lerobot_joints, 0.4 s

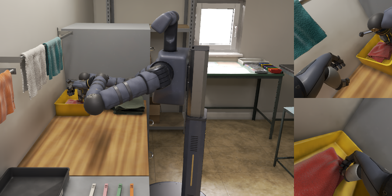R joints 52 7 -29 57 -8 -91 75, 706 -239 36, 4 3 -100, 52 -85 0, 0, tips 16 45 122, 20 60 125, 4 58 124, -13 54 121, -28 56 110. L joints 70 41 -79 122 15 -72 74, 574 80 187, 46 -9 -89, -87 18 -46, 40, tips 15 -19 124, 21 -74 125, 4 -74 125, -13 -74 122, -27 -77 110. Torso joints 671. Base. Camera -159 1534 731, 20 -92 -33, -98 -22 1
{"right_j1.pos": 51.8, "right_j2.pos": 7.2, "right_j3.pos": -28.6, "right_j4.pos": 56.9, "right_j5.pos": -8.4, "right_j6.pos": -90.8, "right_j7.pos": 74.9, "right_grip.pos": 0, "right_thumb_x.pos": 16.3, "right_thumb_y.pos": 44.7, "right_thumb_z.pos": 121.7, "right_index_x.pos": 19.8, "right_index_y.pos": 60.3, "right_index_z.pos": 125.3, "right_middle_x.pos": 4.3, "right_middle_y.pos": 57.8, "right_middle_z.pos": 124.4, "right_ring_x.pos": -12.6, "right_ring_y.pos": 53.8, "right_ring_z.pos": 121.5, "right_little_x.pos": -27.6, "right_little_y.pos": 56.0, "right_little_z.pos": 109.6, "left_j1.pos": 69.9, "left_j2.pos": 41.5, "left_j3.pos": -78.9, "left_j4.pos": 121.8, "left_j5.pos": 15.0, "left_j6.pos": -71.9, "left_j7.pos": 73.9, "left_grip.pos": 42, "left_thumb_x.pos": 14.9, "left_thumb_y.pos": -19.4, "left_thumb_z.pos": 124.3, "left_index_x.pos": 21.3, "left_index_y.pos": -74.5, "left_index_z.pos": 125.1, "left_middle_x.pos": 4.1, "left_middle_y.pos": -74.2, "left_middle_z.pos": 125.1, "left_ring_x.pos": -12.7, "left_ring_y.pos": -74.4, "left_ring_z.pos": 122.1, "left_little_x.pos": -27.3, "left_little_y.pos": -76.8, "left_little_z.pos": 109.6, "t1.pos": 670.9, "forward.pos": 0.0, "left.pos": 0.0, "turn_left.pos": 0.0}

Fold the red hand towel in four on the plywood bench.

{"right_j1.pos": 51.1, "right_j2.pos": 5.7, "right_j3.pos": -28.5, "right_j4.pos": 58.0, "right_j5.pos": -10.7, "right_j6.pos": -94.6, "right_j7.pos": 79.6, "right_grip.pos": 0, "right_thumb_x.pos": 18.0, "right_thumb_y.pos": 63.6, "right_thumb_z.pos": 112.6, "right_index_x.pos": 20.1, "right_index_y.pos": 44.8, "right_index_z.pos": 119.6, "right_middle_x.pos": 4.7, "right_middle_y.pos": 52.8, "right_middle_z.pos": 121.9, "right_ring_x.pos": -12.7, "right_ring_y.pos": 54.6, "right_ring_z.pos": 121.5, "right_little_x.pos": -27.7, "right_little_y.pos": 56.4, "right_little_z.pos": 109.6, "left_j1.pos": 69.9, "left_j2.pos": 41.5, "left_j3.pos": -78.9, "left_j4.pos": 121.8, "left_j5.pos": 15.0, "left_j6.pos": -71.8, "left_j7.pos": 73.9, "left_grip.pos": 42, "left_thumb_x.pos": 15.1, "left_thumb_y.pos": -19.4, "left_thumb_z.pos": 124.3, "left_index_x.pos": 21.2, "left_index_y.pos": -73.7, "left_index_z.pos": 125.1, "left_middle_x.pos": 4.2, "left_middle_y.pos": -74.1, "left_middle_z.pos": 125.1, "left_ring_x.pos": -12.6, "left_ring_y.pos": -74.1, "left_ring_z.pos": 122.0, "left_little_x.pos": -27.3, "left_little_y.pos": -77.0, "left_little_z.pos": 109.6, "t1.pos": 670.8, "forward.pos": 0.1, "left.pos": 0.0, "turn_left.pos": 0.0}
